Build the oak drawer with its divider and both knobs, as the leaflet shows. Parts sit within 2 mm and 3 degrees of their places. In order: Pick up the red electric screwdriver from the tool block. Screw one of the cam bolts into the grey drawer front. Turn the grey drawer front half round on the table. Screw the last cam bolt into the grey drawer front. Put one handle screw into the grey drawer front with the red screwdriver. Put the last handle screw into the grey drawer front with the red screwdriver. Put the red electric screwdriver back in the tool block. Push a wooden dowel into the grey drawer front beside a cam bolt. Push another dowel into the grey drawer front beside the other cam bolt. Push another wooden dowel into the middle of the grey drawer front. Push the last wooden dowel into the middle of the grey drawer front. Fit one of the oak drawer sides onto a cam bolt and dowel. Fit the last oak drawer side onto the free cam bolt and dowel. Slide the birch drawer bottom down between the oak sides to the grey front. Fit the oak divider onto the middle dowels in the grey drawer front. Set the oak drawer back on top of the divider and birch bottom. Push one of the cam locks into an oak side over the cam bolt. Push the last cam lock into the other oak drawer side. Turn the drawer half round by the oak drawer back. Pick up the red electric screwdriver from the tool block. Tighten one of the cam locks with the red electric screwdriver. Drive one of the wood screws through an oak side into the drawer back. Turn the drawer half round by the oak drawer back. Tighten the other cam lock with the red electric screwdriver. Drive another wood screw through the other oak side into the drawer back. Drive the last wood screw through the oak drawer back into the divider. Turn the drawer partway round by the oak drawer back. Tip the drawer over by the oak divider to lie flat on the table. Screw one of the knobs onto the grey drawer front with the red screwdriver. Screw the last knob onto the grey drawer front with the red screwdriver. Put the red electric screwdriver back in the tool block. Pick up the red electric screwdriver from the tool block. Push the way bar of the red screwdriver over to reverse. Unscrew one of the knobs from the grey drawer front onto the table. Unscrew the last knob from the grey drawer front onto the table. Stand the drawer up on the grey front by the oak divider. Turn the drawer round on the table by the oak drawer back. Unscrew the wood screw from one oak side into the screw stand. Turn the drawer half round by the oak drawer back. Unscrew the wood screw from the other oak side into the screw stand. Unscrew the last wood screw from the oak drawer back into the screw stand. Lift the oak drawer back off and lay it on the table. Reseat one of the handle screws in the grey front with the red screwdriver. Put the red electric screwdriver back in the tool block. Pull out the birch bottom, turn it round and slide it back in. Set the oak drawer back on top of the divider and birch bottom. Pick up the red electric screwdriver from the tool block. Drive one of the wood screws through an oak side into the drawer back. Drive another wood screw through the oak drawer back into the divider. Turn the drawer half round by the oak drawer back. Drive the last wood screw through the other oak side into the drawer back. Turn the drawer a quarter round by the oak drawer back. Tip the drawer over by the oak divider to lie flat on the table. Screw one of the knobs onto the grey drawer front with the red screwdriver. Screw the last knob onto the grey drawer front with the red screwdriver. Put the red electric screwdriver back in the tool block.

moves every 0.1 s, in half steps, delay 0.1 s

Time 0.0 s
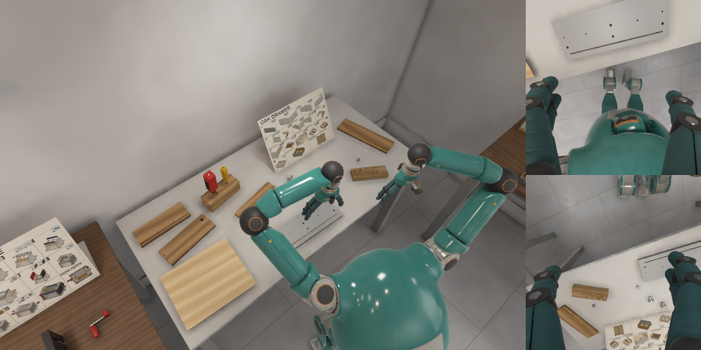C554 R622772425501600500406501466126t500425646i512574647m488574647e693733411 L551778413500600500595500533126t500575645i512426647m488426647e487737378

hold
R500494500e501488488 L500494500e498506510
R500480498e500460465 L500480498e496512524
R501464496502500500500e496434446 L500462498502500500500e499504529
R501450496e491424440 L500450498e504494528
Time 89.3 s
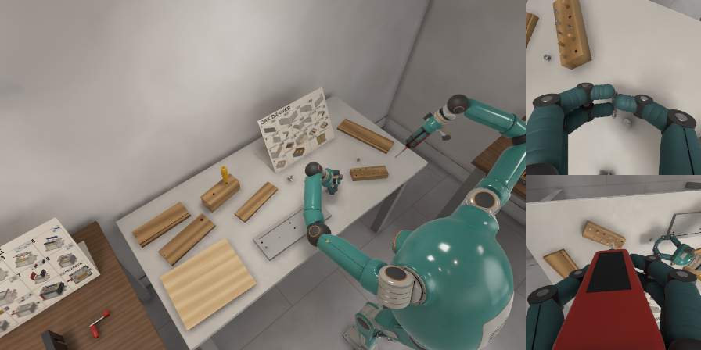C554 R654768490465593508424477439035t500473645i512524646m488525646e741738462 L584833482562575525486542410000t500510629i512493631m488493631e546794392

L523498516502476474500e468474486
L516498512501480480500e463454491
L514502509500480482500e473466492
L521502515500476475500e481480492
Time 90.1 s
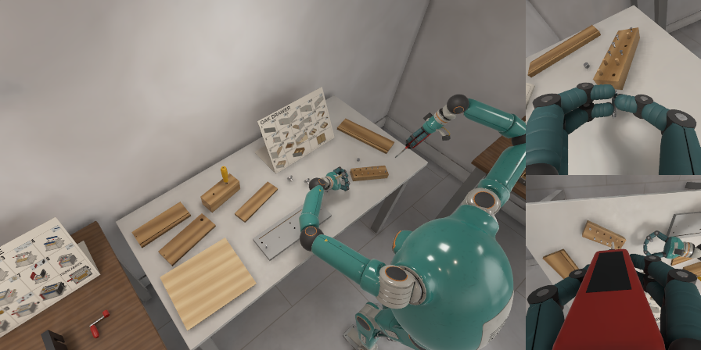C554 R654768490465593508424477439035t500473645i512524646m488525646e741738462 L596832491572543555543536417000t500510629i512493631m488493631e539790387

L545500529500456455500e519554490
L543498528502456457500e529566488
L539498526501460459500e542578485
L530500519501468467500
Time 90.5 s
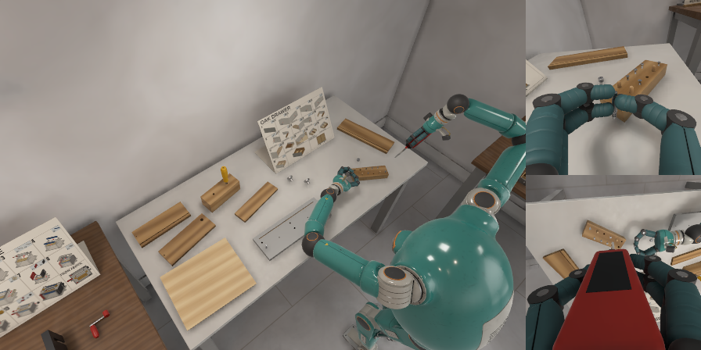C554 R654768490465593508424477439035t500473645i512524646m488525646e741738462 L603831497563523574572519433000t500510629i512493631m488493631e542800385

L520498513501478478500
L508498508501488488500
L503500503
hold
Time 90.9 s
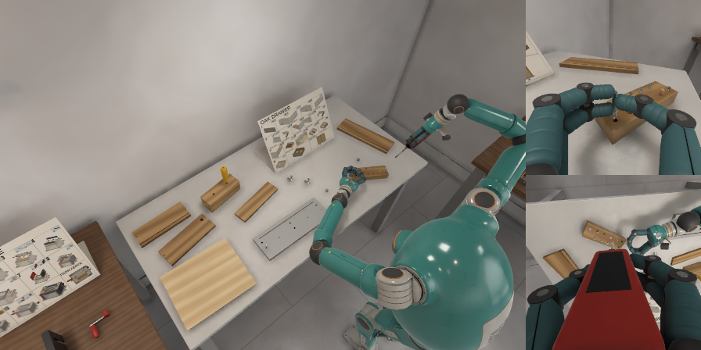C554 R654768490465593508424477439035t500473645i512524646m488525646e741738462 L608831501550511586587501450000t500510629i512493631m488493631e550812383

Lt500495498i500506496
hold
L502502500
L505508503
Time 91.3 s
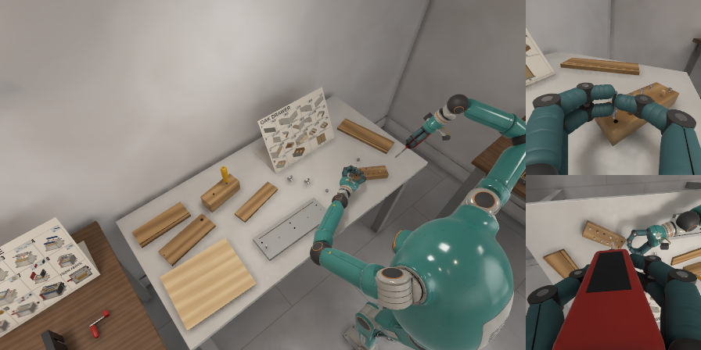C554 R654768490465593508424477439035t500473645i512524646m488525646e741738462 L608831501549510586587501450000t500510630i512493631m488493631e550812383

L507514506
L506516508
L506516508
L507512506
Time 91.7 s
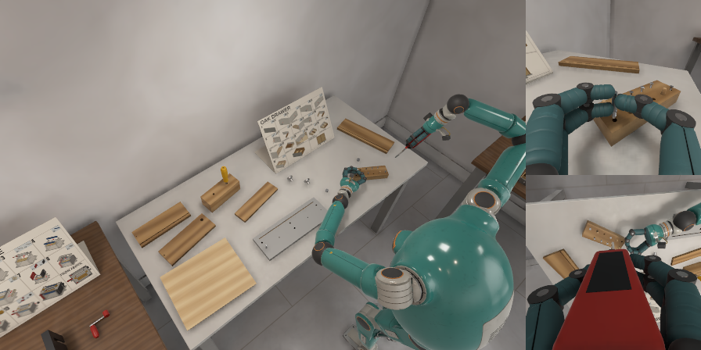C554 R654768490465593508424477439035t500473645i512524646m488525646e741738462 L609833502549510586587501450000t500510630i512493631m488493631e553814383

L505508503
hold
L500502500
hold
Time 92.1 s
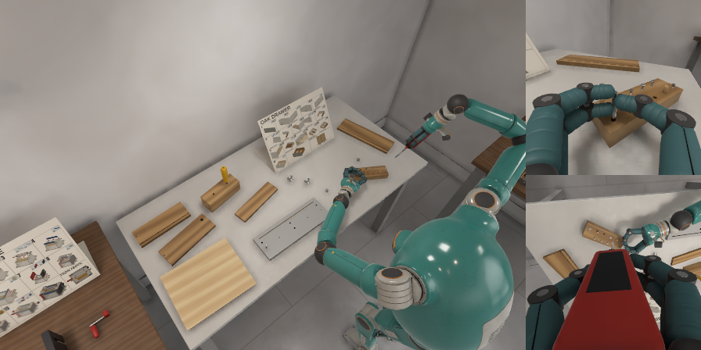C554 R654768490465593508424477439035t500473645i512524646m488525646e741738462 L611835503549510586587501450000t500510630i512493631m488493631e555815384

hold
L500500502
L500502502
L500502502
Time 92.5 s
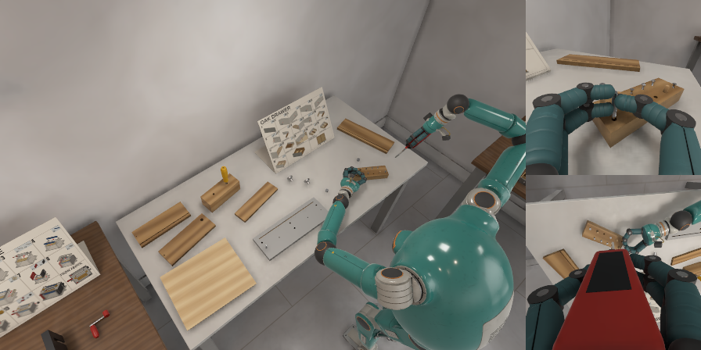C554 R654768490465593508424477439035t500473645i512524646m488525646e741738462 L611836504549510586587501450000t500510630i512493631m488493631e555815384

hold
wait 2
L502502500
hold
L502502500
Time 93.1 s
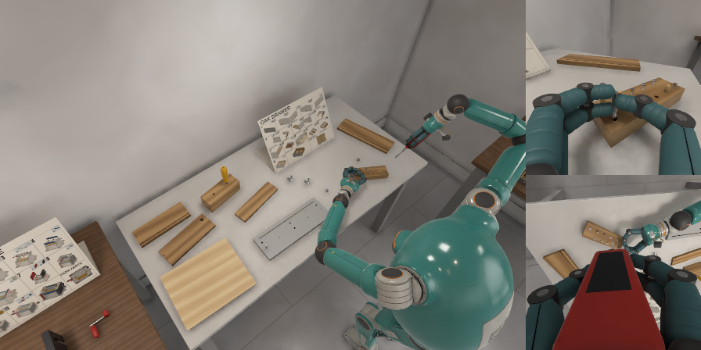C554 R654768490465593508424477439035t500473645i512524646m488525646e741738462 L611836504549510586587501450000t500510630i512493631m488493631e556815384

L502504500
L502504500
L502504500
L500504500
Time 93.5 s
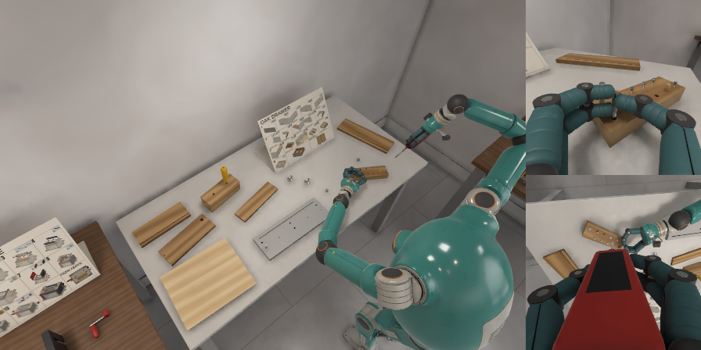C554 R654768490465593508424477439035t500473645i512524646m488525646e741738462 L611837504549510586587501450000t500510630i512493631m488493631e556816384

L500506500
L500504500
L500504500
L500500500
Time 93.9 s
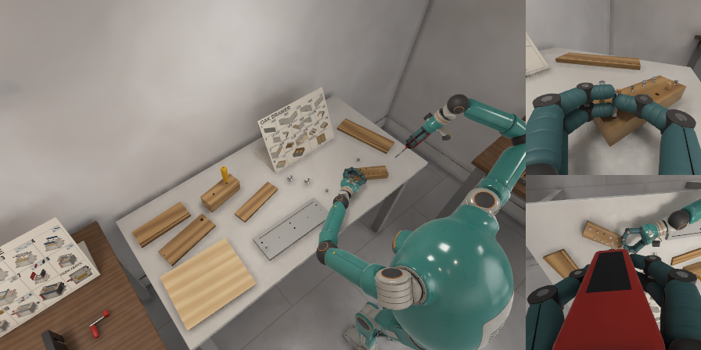C554 R654768490465593508424477439035t500473645i512524646m488525646e741738462 L611838504549510586587501450000t500510630i512493631m488493631e557816384

hold
hold
hold
hold
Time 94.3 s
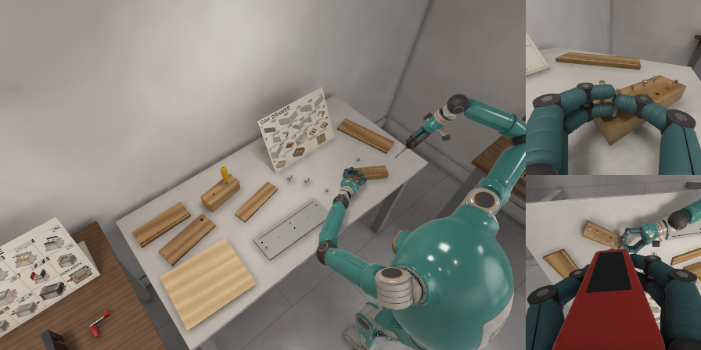C554 R654768490465593508424477439035t500473645i512524646m488525646e741738462 L611838504549510586587501450000t500510630i512493631m488493631e557816384

hold
hold
L500502500
L500504500
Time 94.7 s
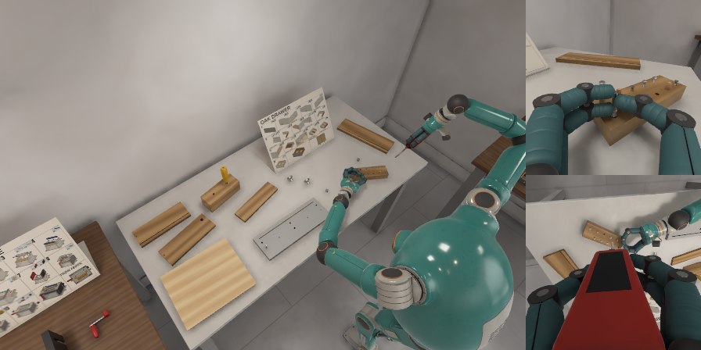C554 R654768490465593508424477439035t500473645i512524646m488525646e741738462 L611838504549510586587501450000t500510630i512493631m488493631e557816384

L500506500
L500504500
L500504500
L500504500
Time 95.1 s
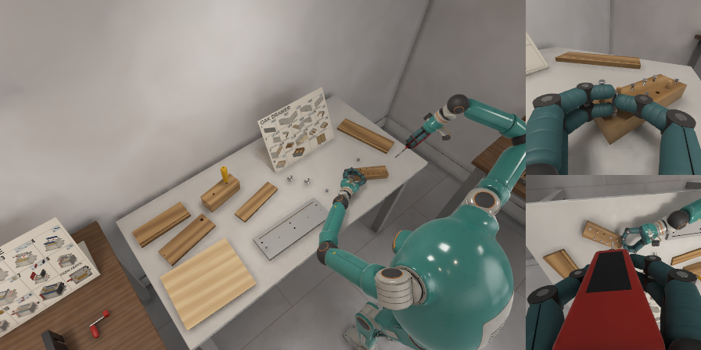C554 R654768490465593508424477439035t500473645i512524646m488525646e741738462 L611838504549510586587501450000t500510630i512493631m488493631e557817384

hold
hold
hold
Lt500498499i500503498m500503499
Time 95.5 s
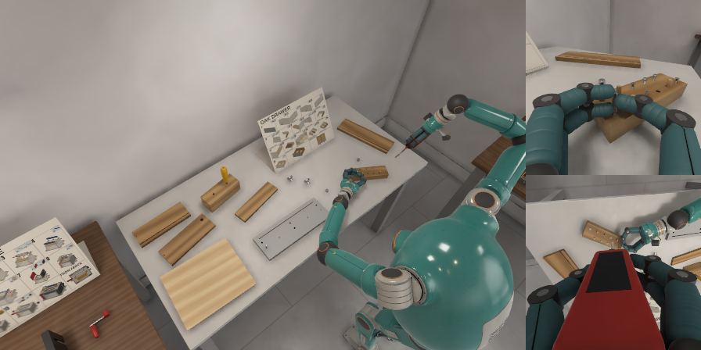C554 R654768490465593508424477439035t500473645i512524646m488525646e741738462 L611839504549510586587501450000t500510630i512493631m488493631e558817384

Lt500499500i500501500m500501500
Lt500501500i500499500m500499500
Lt500503500i500497500m500497500
Lt500505500i500496500m500495500
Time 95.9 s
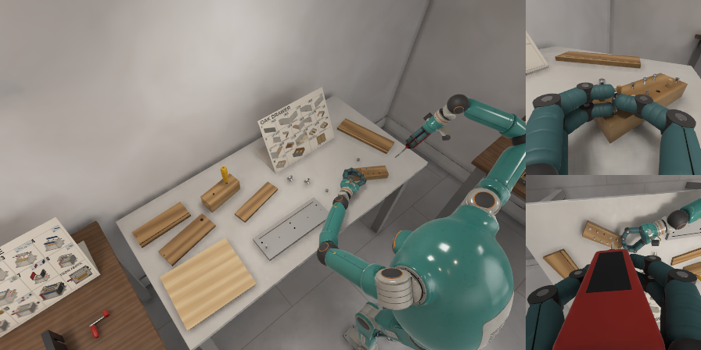C554 R654768490465593508424477439035t500473645i512524646m488525646e741738462 L611839504549510586587501450000t500510630i512493632m488493631e558817384

Lt500509500i500490500m500490500
L500500500i500490500m500490500
hold
hold
